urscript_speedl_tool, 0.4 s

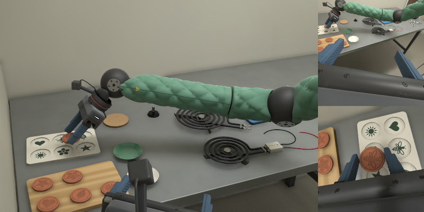R -261 637 997, -66 72 -22, -32 0 95, 54. L 11 384 443, 18 28 94, 97 11 -22, 110. Camera 702, 0 47 88, 100 -1 0

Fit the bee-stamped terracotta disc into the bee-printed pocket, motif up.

speedl(in_tool([0.006, 0.040, 0.013, 0.00, 0.00, 0.00]), a=5) # right
rq_move(141) # right
speedl(in_tool([0.001, 0.001, 0.000, 0.00, 0.00, 0.00]), a=5) # left
rq_move(0) # left
